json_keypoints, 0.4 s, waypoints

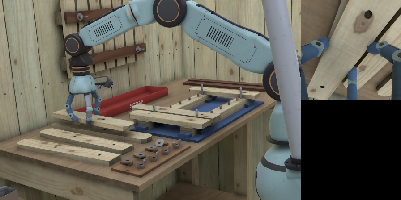R 612 54 59, -1 -1 -100, 17 99 -1, 63, tips 0 -47 147, 29 20 146, -29 21 145. Base. Camera -271 1234 467, 46 -86 -24, -89 -46 -6
{"arm": {"points": [613.2, 55.5, 179.4, 605.1, 13.1, 60.0, 619.1, 94.9, 58.9], "thumb": [0.0, -47.0, 146.6], "index": [29.2, 20.5, 145.6], "middle": [-29.4, 20.5, 145.3]}, "base": [0.0, 0.0, 0.000]}

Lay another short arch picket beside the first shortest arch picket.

{"arm": {"points": [582.6, 6.0, 239.4, 575.8, -27.5, 119.9, 587.2, 36.1, 119.0], "thumb": [0.0, -28.4, 143.4], "index": [19.7, 10.6, 142.5], "middle": [-20.4, 10.7, 142.1]}, "base": [0.0, 0.3, 0.000]}
